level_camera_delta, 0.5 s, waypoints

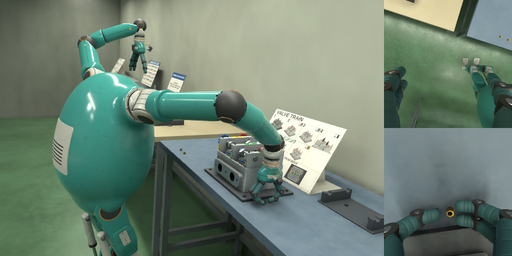R 310 538 1096, 0 100 0, -96 0 -29, 20, tips 0 -19 130, 12 18 131, -12 18 131. L -288 145 1840, 0 100 0, 61 0 -79, 126, tips 0 75 145, 12 -74 147, -12 -74 147. Base. Camera 1400, 2 24 97, 100 -7 0

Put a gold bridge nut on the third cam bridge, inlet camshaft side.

R500503500t500500501i500500500m500500500 B500500500
